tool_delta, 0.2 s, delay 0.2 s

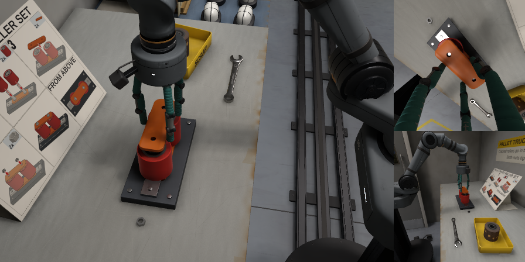R -64 625 611, 0 100 0, -98 0 18, 73. Base. Camera 757, 1 73 68, 100 -1 0

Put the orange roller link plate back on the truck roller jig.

R499500506500500500489 B500500500
